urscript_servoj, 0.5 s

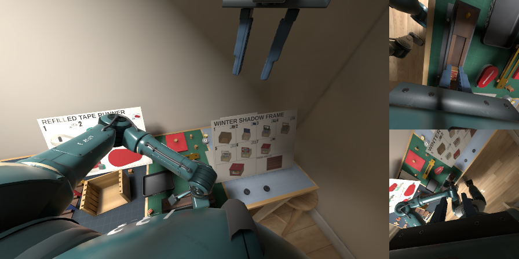R joints 138 14 -94 86 -45 100 -94, 352 -9 536, 1 0 -100, -21 -98 -1, 34. L joints 69 23 -107 120 56 -89 -138, 295 76 66, 10 16 -98, 86 47 16, 15. Torso joints 495. Base. Head 15 43. Camera 109 22 608, 70 20 -68, 27 -96 0
servoj([2.4023, 0.2514, -1.6469, 1.4979, -0.7768, 1.7495, -1.6390]) # right
rq_move(175) # right
servoj([1.1966, 0.4019, -1.8686, 2.0861, 0.9772, -1.5536, -2.4075]) # left
rq_move(220) # left
set_torso([0.495])
set_base([0.000, 0.000, 0.0000])
set_head([0.2703, 0.7509])

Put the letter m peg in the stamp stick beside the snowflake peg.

servoj([2.4021, 0.2526, -1.6469, 1.4986, -0.7770, 1.7496, -1.6394]) # right
servoj([1.1879, 0.4576, -1.8164, 2.0196, 1.1085, -1.4521, -2.5605]) # left
rq_move(236) # left
